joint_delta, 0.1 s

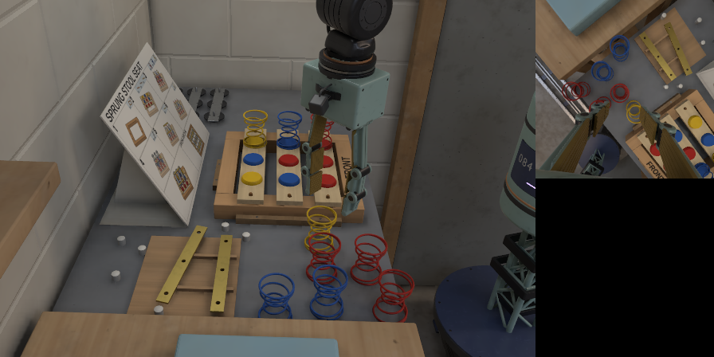R joints -15 38 100 -1 42 -12, 788 195 1023, 0 -1 -100, 46 -89 1, 74. Torso joints 171. Base. Camera 1137 931 1575, -24 -80 -55, -96 28 2

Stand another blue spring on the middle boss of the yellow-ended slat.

R469521456511515521500 B500500500
